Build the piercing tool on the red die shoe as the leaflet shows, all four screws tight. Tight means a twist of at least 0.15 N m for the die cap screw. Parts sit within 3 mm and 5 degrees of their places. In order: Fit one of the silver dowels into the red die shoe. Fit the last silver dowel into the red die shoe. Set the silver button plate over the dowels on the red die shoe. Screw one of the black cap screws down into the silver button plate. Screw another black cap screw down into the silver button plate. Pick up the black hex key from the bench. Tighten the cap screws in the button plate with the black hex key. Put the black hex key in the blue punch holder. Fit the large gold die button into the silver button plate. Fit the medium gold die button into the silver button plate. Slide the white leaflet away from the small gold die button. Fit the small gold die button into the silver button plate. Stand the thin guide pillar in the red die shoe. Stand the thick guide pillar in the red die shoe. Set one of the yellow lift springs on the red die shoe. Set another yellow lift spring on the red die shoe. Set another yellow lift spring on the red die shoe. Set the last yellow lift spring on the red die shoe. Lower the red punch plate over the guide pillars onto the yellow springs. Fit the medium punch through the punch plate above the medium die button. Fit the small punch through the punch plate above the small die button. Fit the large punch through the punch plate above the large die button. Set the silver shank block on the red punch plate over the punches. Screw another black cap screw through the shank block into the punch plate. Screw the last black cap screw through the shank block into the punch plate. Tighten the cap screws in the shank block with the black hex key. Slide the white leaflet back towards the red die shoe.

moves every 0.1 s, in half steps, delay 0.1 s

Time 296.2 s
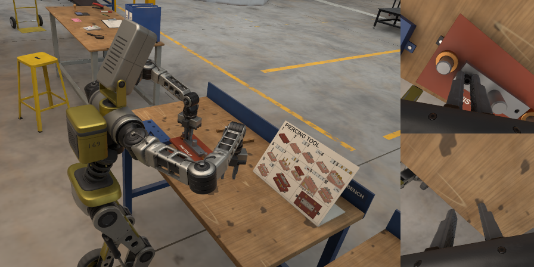C531 R549718528500600499600500506036e518669463 L508734620503600503577500437012e450663660

L500498500500612498500e493504507
L500498500502612500500
L500498500502612500500
L500498500500612500500
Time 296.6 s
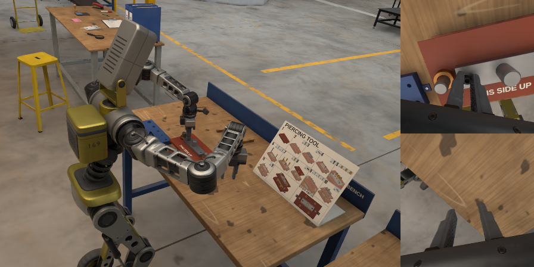C531 R549718528500600499600500506036e518669463 L508734620504600500503500400012e449665662

L500500500500612498500
L498500500500612498500
L498500500502612500500
L498500500502612500500e502502498
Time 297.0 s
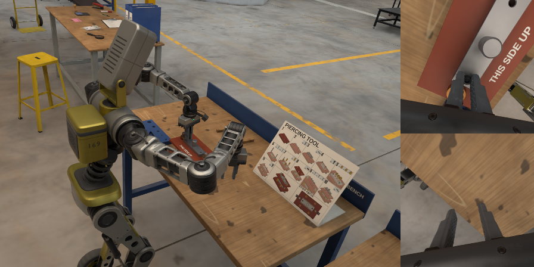C531 R549718528500600499600500506036e518669463 L508734620503600496426500433012e448668663

L498500500500612500500
L498500500500612500500
L498500502500612498500
L498500502500612498500
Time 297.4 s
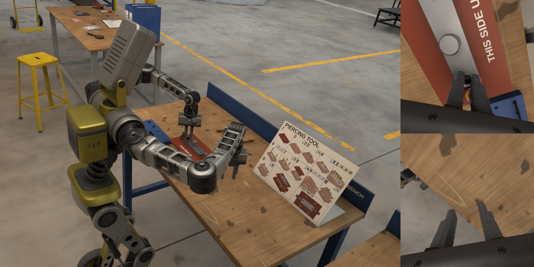C531 R549718528500600499600500506036e518669463 L508734619499600495401500512012e449669662

L498500502502612500500
L500500502502612500500e507496493
L500500502500612500500
L500500502500612500500
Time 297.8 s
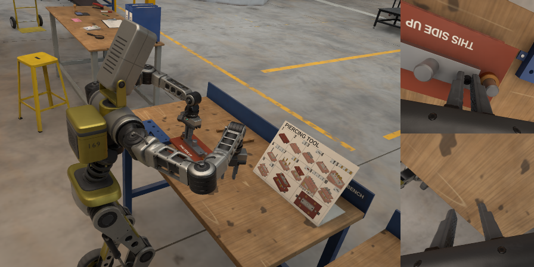C531 R549718528500600499600500506036e518669463 L508734620496600497444500583012e450670661

L500500502500610498500
L500500502500592498500
L500500502502568500500
L500500502502536500500
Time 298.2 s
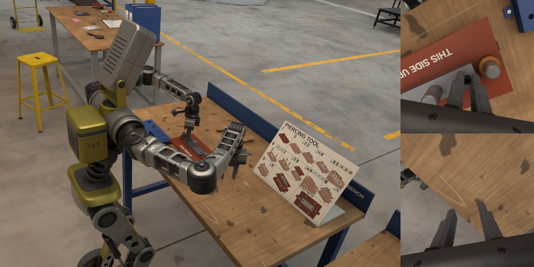C531 R549718528500600499600500506036e518669463 L508734620496600500515500599012e451672661

hold
L500500500500502500500
hold
hold
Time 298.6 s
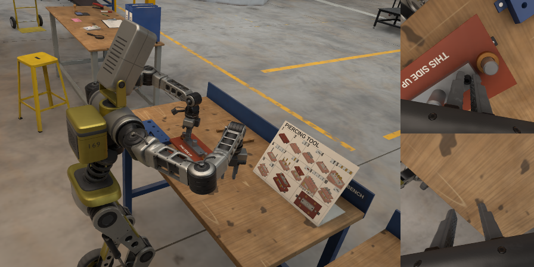C531 R549718528500600499600500506036e518669463 L508734620496600501526500597012e451672661

L500500500500472500510
L500500500500444500500
L500500500500418500500
L500500498500398500500e495492503
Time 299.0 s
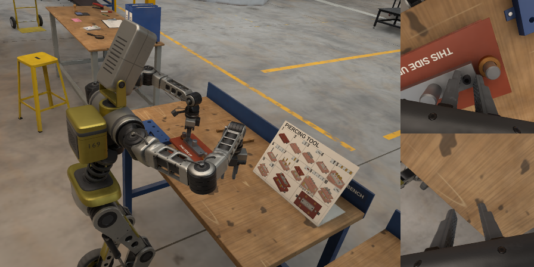C531 R549718528500600499600500506036e518669463 L508734620496600500497500600022e451672661

L500500498500390500500
L500498500500388500500
L500500500498388500500
L502500498498388500500
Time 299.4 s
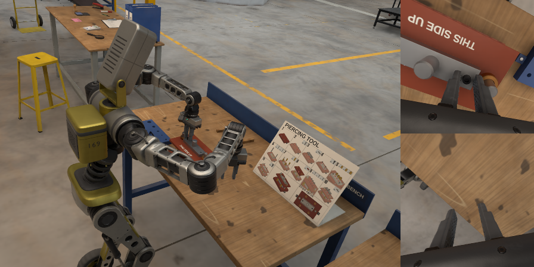C531 R549718528500600499600500506036e518669463 L508734620497600497423500564022e450671661

L500500498500388500500e495492503
L500500500500388500500
L502500502500388500500
L502500500498388500500e498486500
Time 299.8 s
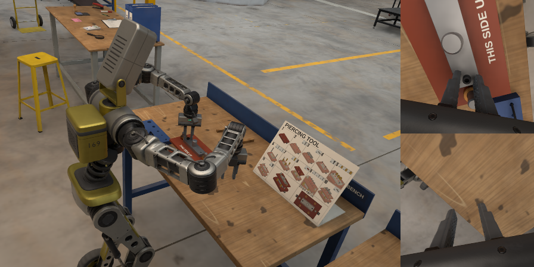C531 R549718528500600499600500506036e518668463 L508734620501600496401500484022e449669662

L502500500498388500500
L500498500500388500500
L500500500500388502500
L500500500500388500500
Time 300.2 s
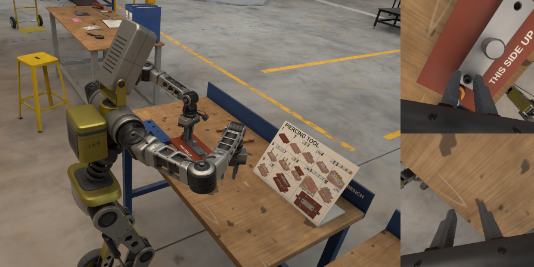C531 R549718528500600499600500506036e518669463 L508734620504600498448500415022e448667663

L502500502500388500500
L500500502498388500500
L500500502498386500500e505486493
L500500500500388500500
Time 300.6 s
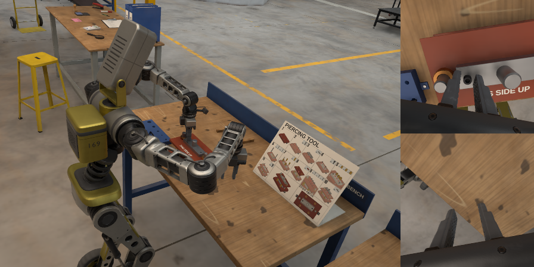C531 R549718528500600499600500506036e518669463 L508734620505600501530499405022e449665662

L500500500500388500500
L498500500500388502500
L498500502498388502500
L500500502498390500500
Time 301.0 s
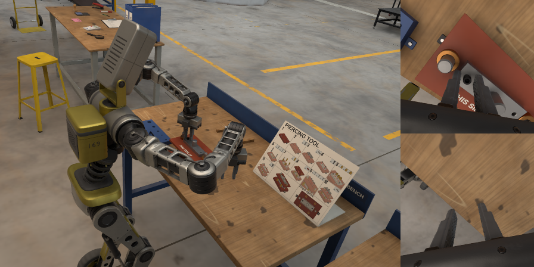C531 R549718528500600499600500506036e518669463 L508734620502600504592500461022e450663660

L500500500500408500500
L500500498500438500478e505488493
L500500500500490500500
L500500500500542500500
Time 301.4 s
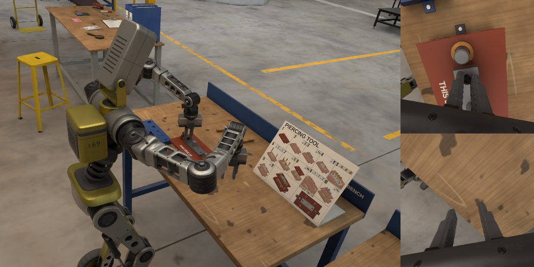C531 R549718528500600499600500506036e518669463 L508734620500600504599500517012e451661659

L500500500500580500500
L500500500500602500500
L500500500502610500500
L500500500502612500500
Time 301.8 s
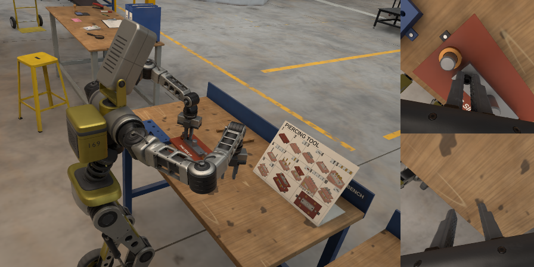C531 R549718528500600499600500506036e518669463 L508734620502600503589500455012e450663660

L500500500500612500500
L500500500500612500500
L500500500500612500500
L500500500500612500500e495506505
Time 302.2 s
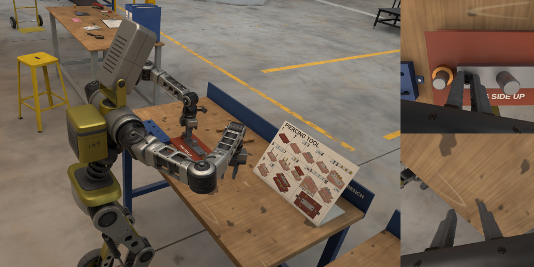C531 R549718528500600499600500506036e518669463 L508734620504600500524499403012e449665661

L500500500500612498500
L500500500500612498500
L498500500502612500500
L498500500502612500500
